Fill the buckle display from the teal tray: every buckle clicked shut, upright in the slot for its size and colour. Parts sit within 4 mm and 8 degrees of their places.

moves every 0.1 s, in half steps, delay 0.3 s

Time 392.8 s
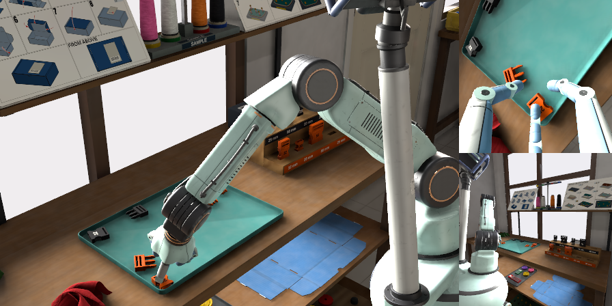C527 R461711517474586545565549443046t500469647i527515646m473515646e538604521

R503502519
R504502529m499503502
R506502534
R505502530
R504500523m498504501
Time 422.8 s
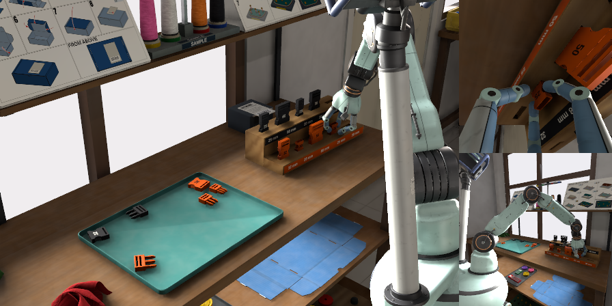C527 R586708691479595525432468565029t500481644i523510645m478509645e597601602

hold
hold
hold
hold
hold
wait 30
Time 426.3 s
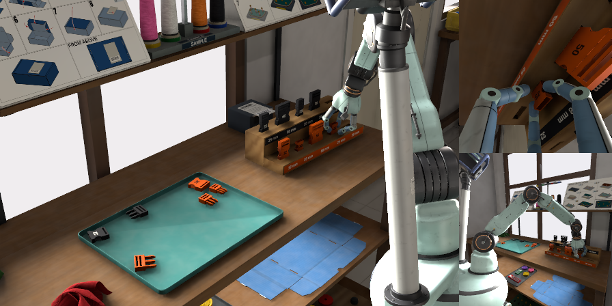C527 R586708691479595525432468565029t500481644i523510645m478509645e597601602

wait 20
Rt500499500i491499497m507499498
Rt500495502i496501499m503502500
Rt500490503i502504501m497505502
Rt500490502i504505501m496506501
Ri503505501m496505501
Rt500496501
R500494500t500496501i501501500
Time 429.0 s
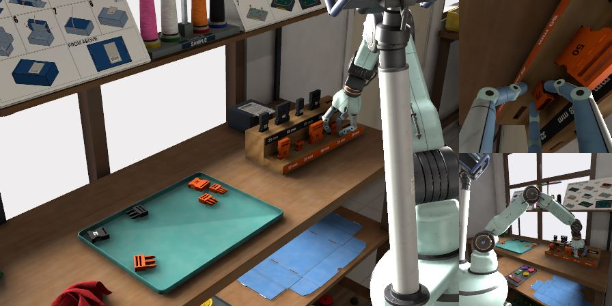C527 R586708691479595525432468565037t500474646i524512646m476512646e597601602

R500482500
R499458493
R497430481t500501500
R486420459t500501500
R466428434
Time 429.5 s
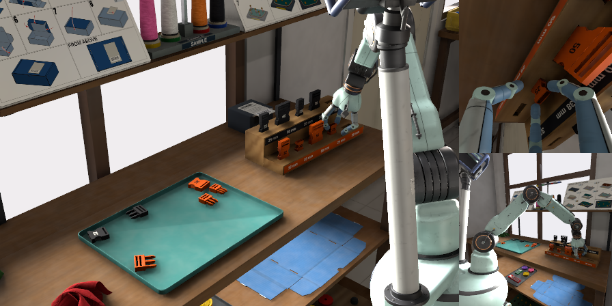C527 R586705691479595525432468565046t500468647i527516647m473516647e597600601

R446446420499500498500
R432462416
R420478416
R416492417
R413500419499500498500
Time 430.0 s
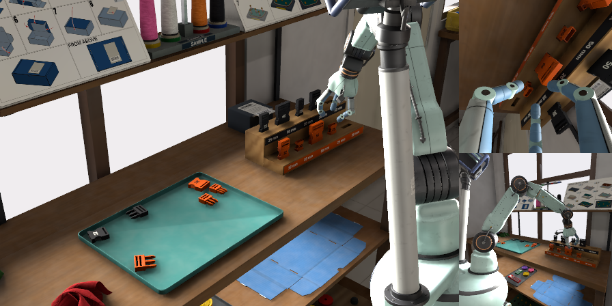C527 R577687675480595526432468565046t500469647i527516647m473516647e594587585

R409506423496500495500
R406512426491498489500
R407516430485494483500
R405520434481494479500
R402522434478494474500
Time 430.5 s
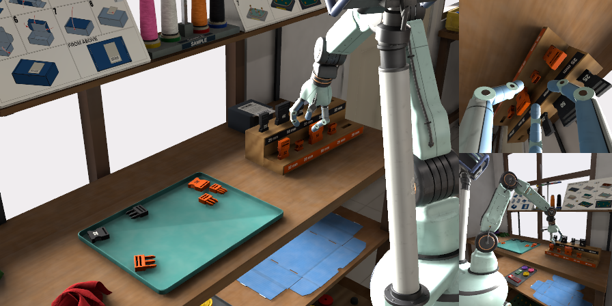C527 R554686652483596524431471566046t500469647i527516647m473516647e588579568

R402526434476494473500
R402528434475492471500
R403530436475492471500
R403532436473494473500
R403534436476494476500
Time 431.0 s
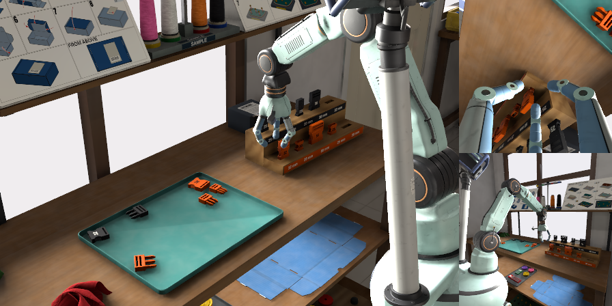C527 R528692633505600506423500564046t500469647i527516647m473516647e576585571

R403534436479494479500
R405534434480496483500
R408536435481496485500
R413538438484496485500
R423536445485498486500
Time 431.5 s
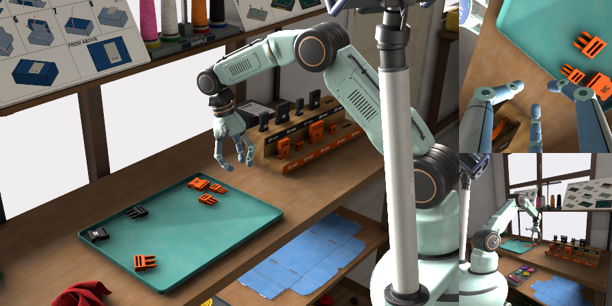C527 R503700614529595486423532556046t500469647i527516647m473516647e552603578

R442532458486498491500
R466526474489498494500
R485516489493498495500
hold
hold
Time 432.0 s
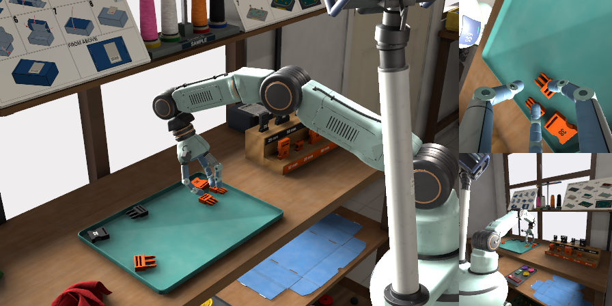C527 R484709600541588475427548549046t500469647i527516647m473516647e533630577

hold
hold
R500512500500502500500
R500522500
R500524500
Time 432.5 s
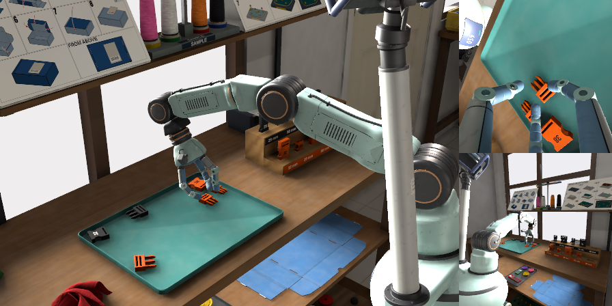C527 R482711598543586472428551546046t500469647i527516647m473516647e531636578

R500520500t500505500i496497500m504497500
R500512500
Rt500505500i496498500m504498500
R500504500t500505500i496499500m504498500
Rt500501500i499501500m501501500
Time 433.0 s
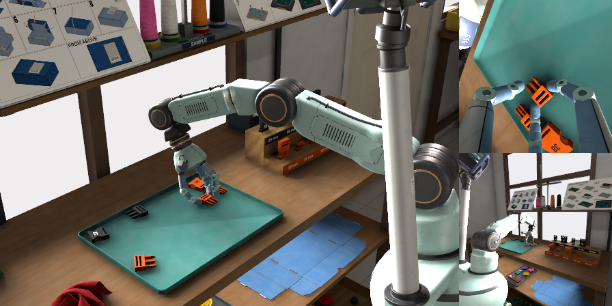C527 R482716598543586472428551547041t500472647i525514646m475514646e530638578

Rt500502498i495499498m505499498
Rt500505498i491497497m509497497
Rt500507498i489495496m511495496
Rt500505498m511496496
hold
